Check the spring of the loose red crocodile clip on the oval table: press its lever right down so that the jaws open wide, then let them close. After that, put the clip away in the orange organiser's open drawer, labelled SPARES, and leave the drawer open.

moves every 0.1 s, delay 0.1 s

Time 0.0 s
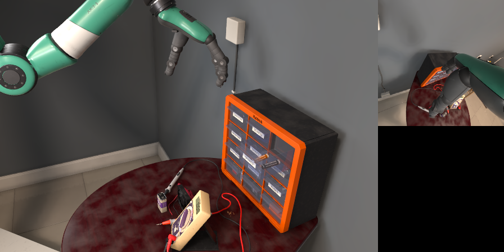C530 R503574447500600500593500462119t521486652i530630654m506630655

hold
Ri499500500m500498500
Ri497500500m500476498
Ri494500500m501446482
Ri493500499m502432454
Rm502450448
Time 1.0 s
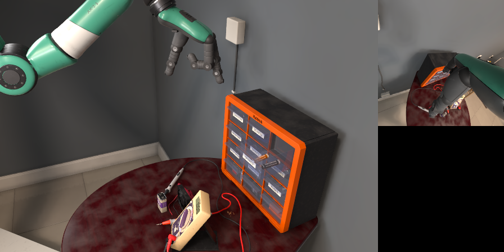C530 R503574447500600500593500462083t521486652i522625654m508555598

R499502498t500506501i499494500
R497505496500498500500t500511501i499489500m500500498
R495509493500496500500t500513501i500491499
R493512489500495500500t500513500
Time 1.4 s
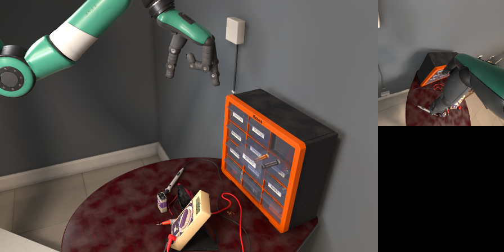C530 R502575446500600500593500464070t522494653i521615656m508554593

R491518486500493500500t500512500i500495499
R490522484500490499500t500512499i500490496
R491524483500488499500t500511495i501487491
R492523483500487500500t501512488i502487485
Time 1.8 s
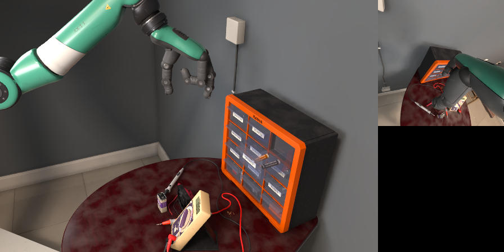C530 R498584440501600499597499476049t522509653i521604653m509554593

R493523484500487500500t502511483i503489484
R495523486501487499500t502506488i503490490
R496522488501488499500t501508491i502490495
R496522488500488499500t501510496i501494499
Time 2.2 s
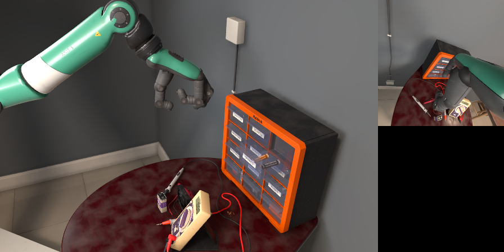C530 R496594433501600500600499496029t524522637i525589636m509554593

R497523489500487500500t500511497i500494500
R498523490500487500500i500496500
R499524491500487499500t500504499
R499525491500487499500t500500499i500498500
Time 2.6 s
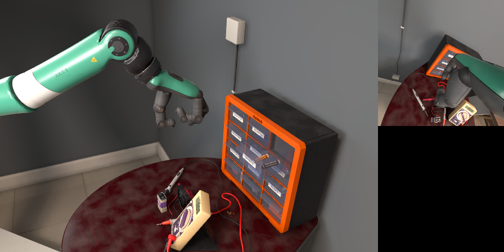C530 R495604429502600500599498516014t524533633i526582635m509554593

R499526491501487499500t500501500
R499528492501487500500t500502500
R500530493500488500500t501500500i500498499m500500499
R501532494500489499500t501503499i501495498m500500497
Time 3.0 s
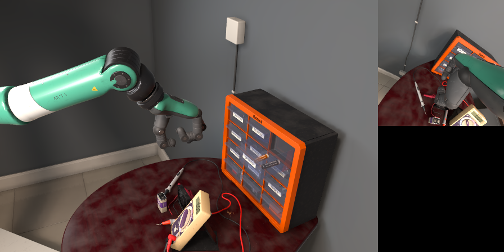C530 R494616425502600501593497535012t524535633i526581636m509554593

R501530496500491499500t500500499i500499500m500501500
R501527497500494500500t500501501i500502501m500500501
R501523499500497500500
R501519500
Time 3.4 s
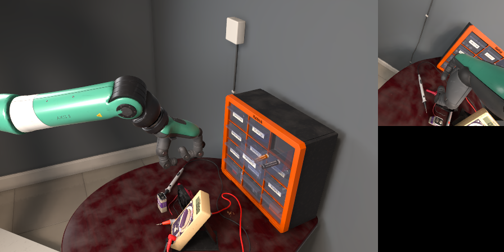C530 R495629423502600501589497546011t525535633i526580635m509554593

R500514500
R500509500
R500505500
hold
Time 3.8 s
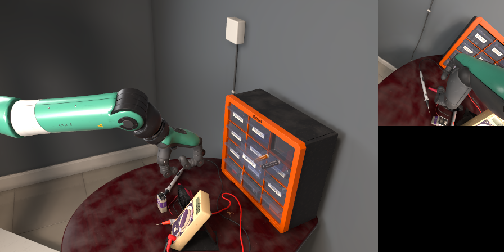C530 R495635423503600501588497547011t525536634i526581636m509554593

hold
R500501500
R501506499
R502511498
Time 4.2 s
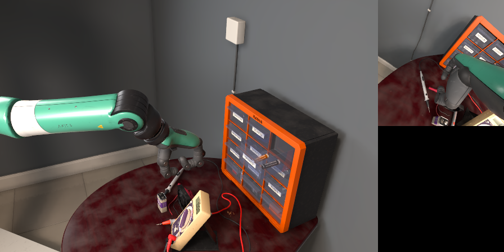C530 R495636423503600501588497547011t525536634i526581636m509554593

R503517496
R504521495500501500500
R503521496
R502518497500501499500
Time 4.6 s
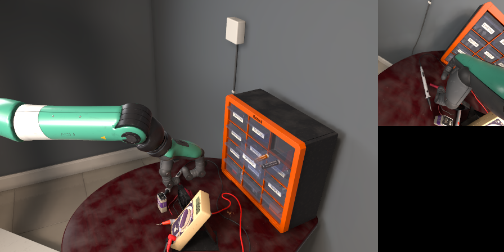C530 R496642422502600501589497546011t525536634i526581636m509554593

R501515498
R501512498
R501509499
R500506499
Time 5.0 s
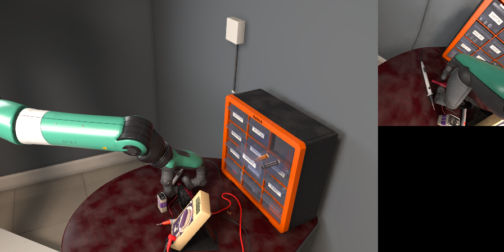C530 R497650421503600502589497545011t525536634i526581636m509554593

R500503500
hold
Rt499500500
hold
Rt499503500i500497500
Rt500505500i500495500
Rt500504500
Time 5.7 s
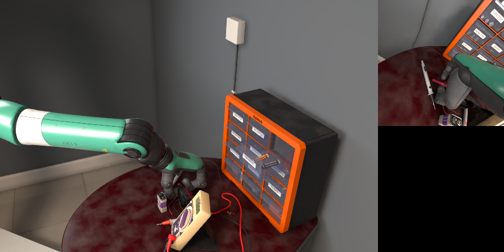C530 R497651421503600501589496545010t524537633i526580635m509554593

Ri500495500
Rt500502500i501495500
Ri501495500
Rt500503500i501495500
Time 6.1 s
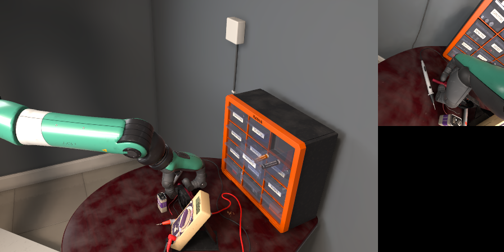C530 R497651421503600501589496545003t524541633i527573635m509554593

Rt500504500i500495500
Rt500499500i499500500
Rt500501499i500499499m500500499
Rt501503498i501497498m500500496
Rt501505498i501496498
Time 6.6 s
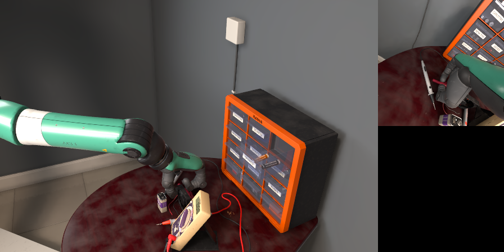C530 R497651421503600501589496545000t524542633i527570635m509554593

Rm500500496
Rt501505498i501495498m500500496
Rm500500496
Rm500500496
